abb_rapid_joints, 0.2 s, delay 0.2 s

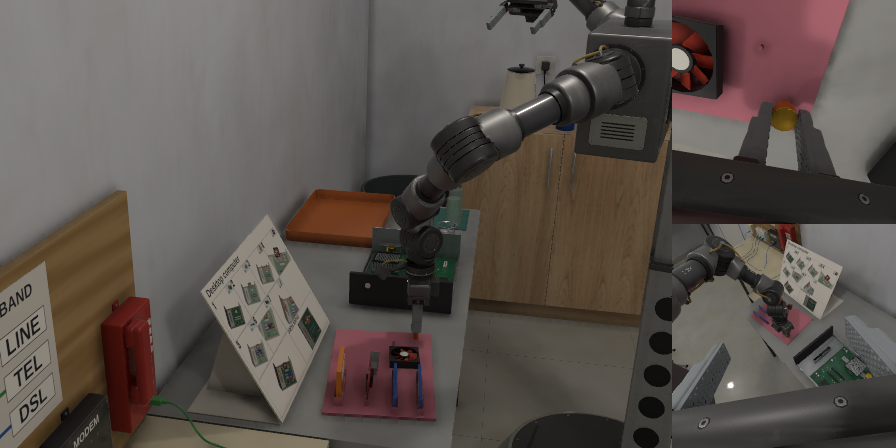R joints 123 30 -67 142 -51 -2 -27, 332 25 668, 26 83 -50, 95 -30 -1, 110. L joints 68 58 -117 95 -45 -15 -35, 391 445 49, 0 0 -100, 35 -94 0, 23. Torso joints 861. Base. Camera -127 1975 893, 40 -85 -35, -90 -43 1
T_ROB_R: MoveAbsJ [123.4,30.2,-67.1,142.0,-51.4,-2.2,-26.9], vmax, fine, tool0;
T_ROB_R: g_MoveTo 110.0;
T_ROB_L: MoveAbsJ [68.2,57.7,-117.3,95.2,-44.8,-15.1,-35.2], vmax, fine, tool0;
T_ROB_L: g_MoveTo 23.0;
Set_torso [860.5];
Set_base [0.0,0.0,0.0];

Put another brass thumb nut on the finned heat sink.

T_ROB_R: MoveAbsJ [123.3,30.2,-67.1,141.9,-51.4,-2.1,-27.0], vmax, fine, tool0;
T_ROB_L: MoveAbsJ [73.8,61.2,-113.1,104.4,-54.1,-17.4,-16.7], vmax, fine, tool0;
T_ROB_L: g_MoveTo 0.0;
Set_base [0.1,0.0,0.0];
